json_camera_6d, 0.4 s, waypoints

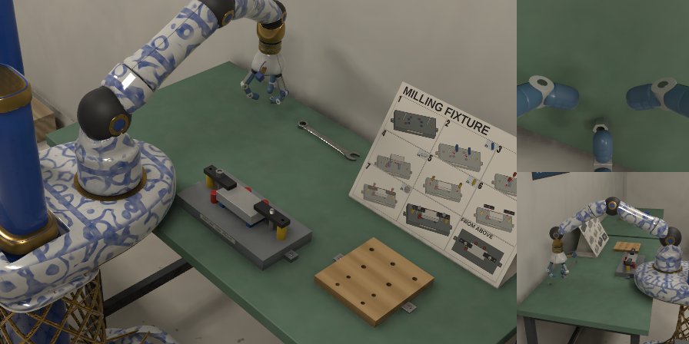R 23 -204 2200, -5 80 60, -69 -46 56, 43, tips 0 -30 133, 25 15 133, -25 15 133. Base. Camera 1196, 4 -80 -60
{"arm": {"position": [0.023, -0.204, 2.200], "rotation": [-0.725, 0.386, -0.570, -0.687, -0.460, 0.562], "gripper": 0.043, "thumb": [0.000, -0.030, 0.133], "index": [0.025, 0.015, 0.133], "middle": [-0.025, 0.015, 0.133]}, "base": [0.000, 0.000, 0.000]}

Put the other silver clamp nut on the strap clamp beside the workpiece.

{"arm": {"position": [0.023, -0.204, 2.199], "rotation": [-0.725, 0.387, -0.570, -0.687, -0.460, 0.562], "gripper": 0.043, "thumb": [0.000, -0.029, 0.133], "index": [0.026, 0.014, 0.133], "middle": [-0.025, 0.014, 0.133]}, "base": [0.023, 0.019, -0.001]}
